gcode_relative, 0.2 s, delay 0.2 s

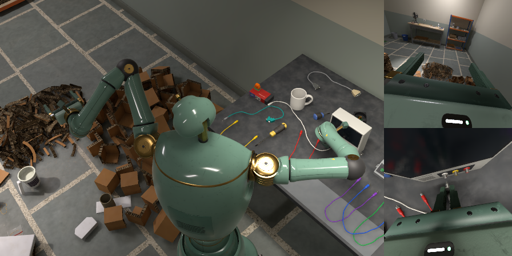R 502 -493 851, 42 -26 -87, -54 -84 0, 10. L 122 647 1280, 54 84 -7, 84 -55 -4, 110. Base. Camera -729 -370 2421, 57 28 -77, 32 -94 -11

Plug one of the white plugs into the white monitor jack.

T1 G91 G1 X0.2 Y-0.2 Z-0.5 A0.0 B0.0 C0.0 S0.0
